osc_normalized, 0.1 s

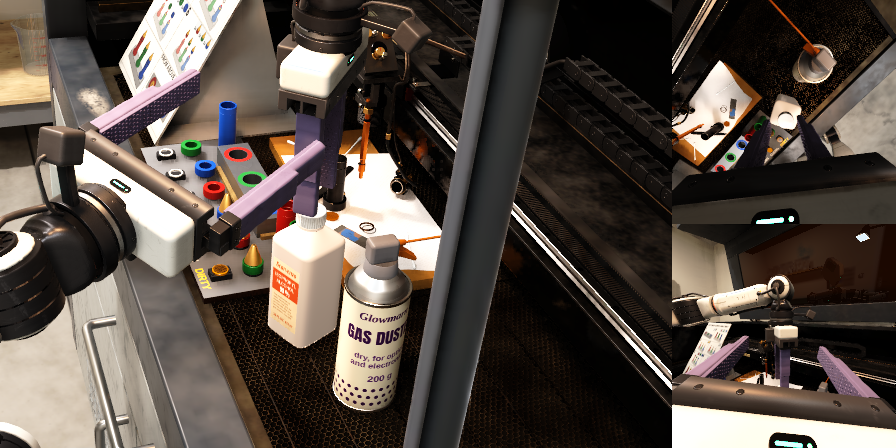R 495 -56 318, 55 83 11, 83 -54 -14, 128. L 559 51 186, 0 0 -100, -29 -96 0, 48. Base. Camera 559 -793 726, 2 82 -57, 100 3 8

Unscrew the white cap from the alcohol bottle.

[0.023, 0.040, -0.126, -0.067, 0.046, -0.039, -1.00, 0.000, 0.000, 0.000, 0.000, 0.000, 0.000, 0.25, 0.000, 0.000, 0.000]
